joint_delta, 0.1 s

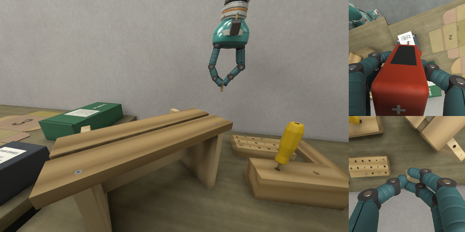R joints 107 43 -87 62 108 -87 -38, 582 -144 1028, -1 3 -100, 21 98 2, 0, tips 0 -7 144, 12 9 147, -12 2 144. L joints 112 100 -75 92 -66 114 79, 367 447 1203, -4 -4 -100, 55 84 -5, 34, tips 0 24 143, 12 -28 146, -12 -28 146. Torso joints 478. Base. Head 0 22. Camera 201 0 1069, 93 0 -38, 0 -100 0

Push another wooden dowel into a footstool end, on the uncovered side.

R509424501446503504523500t500509495i500488495m500497499 L501499501499500501500485t500458475i500540482m500540482
